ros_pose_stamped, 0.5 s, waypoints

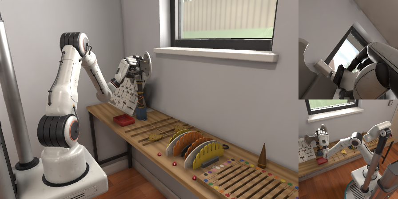R 646 372 368, 99 -14 1, -1 3 100, 31, tips 17 31 176, 23 103 178, 9 64 89, -14 61 79, -31 59 73. Base. Camera -50 -785 555, 51 81 -29, 84 -55 -4
pose: {position: {x: 0.6462, y: 0.3719, z: 0.3684}, orientation: {x: 0.523, y: 0.468, z: 0.457, w: 0.546}}
gripper: {position: 0.0314}
thumb: {thumb_x: 0.0171, thumb_y: 0.0308, thumb_z: 0.1761}
index: {index_x: 0.0229, index_y: 0.1026, index_z: 0.1776}
middle: {middle_x: 0.0089, middle_y: 0.0644, middle_z: 0.0887}
ring: {ring_x: -0.0143, ring_y: 0.0609, ring_z: 0.0794}
little: {little_x: -0.0310, little_y: 0.0591, little_z: 0.0726}
base: {forward: 0.0000, left: 0.0000, turn_left: 0.000}

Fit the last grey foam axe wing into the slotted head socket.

pose: {position: {x: 0.6442, y: 0.3753, z: 0.3653}, orientation: {x: 0.521, y: 0.449, z: 0.484, w: 0.541}}
gripper: {position: 0.0159}
thumb: {thumb_x: 0.0229, thumb_y: 0.0640, thumb_z: 0.1671}
index: {index_x: 0.0264, index_y: 0.0683, index_z: 0.1671}
middle: {middle_x: 0.0090, middle_y: 0.0645, middle_z: 0.0886}
ring: {ring_x: -0.0148, ring_y: 0.0608, ring_z: 0.0793}
little: {little_x: -0.0303, little_y: 0.0590, little_z: 0.0728}
base: {forward: -0.0001, left: 0.0000, turn_left: 0.000}
